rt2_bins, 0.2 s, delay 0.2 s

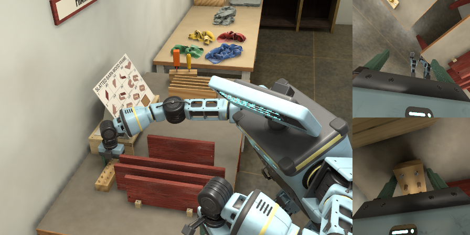R 648 -486 26, -1 0 -100, -82 57 0, 79. L 497 257 268, 1 -1 -100, 0 -100 1, 110. Base. Camera 787 813 1117, -28 -79 -55, -93 36 -3

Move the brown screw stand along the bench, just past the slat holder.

0 128 128 128 128 128 128 165 128 128 128 128 128 128 0 128 128 128
